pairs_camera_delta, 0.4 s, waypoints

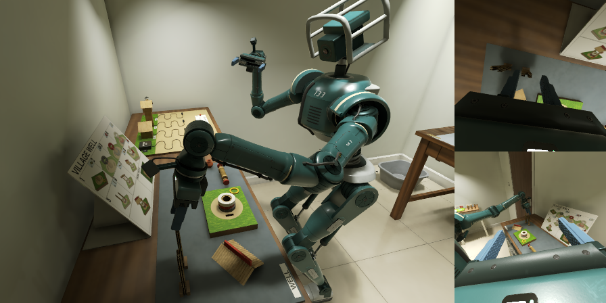R 83 -370 1019, -33 51 -79, -93 -31 19, 110. L -121 154 554, -31 87 39, -22 -46 86, 43. Base. Camera 1409, -2 -88 -48

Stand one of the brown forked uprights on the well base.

L: position x=-3 y=+61 z=+25 rotation rx=-0.5 ry=-0.6 rz=+0.0 | base forward=+0 left=+0 turn_left=+0.0
